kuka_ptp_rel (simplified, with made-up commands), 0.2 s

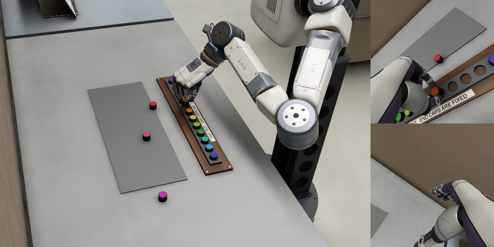R joints 99 26 -68 87 -116 97 -126, 626 -94 336, 0 0 -100, 100 0 0, 96, tips 15 -12 123, 21 106 124, 4 106 125, -13 107 122, -28 104 102. L joints 49 45 -68 138 27 -97 77, 422 129 44, 0 0 -100, -100 0 0, 8, tips 15 -30 124, 15 -61 125, 6 -45 62, -10 -42 56, -22 -42 51. Torso joints 688. Camera 842 1191 887, -29 -72 -63, -94 33 5

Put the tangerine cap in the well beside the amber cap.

L: PTP_REL {A1 -0.36, A2 -0.08, A3 -0.32, A4 -0.20, A5 -0.59, A6 0.28, A7 0.07}
L: GRIP(0.0)
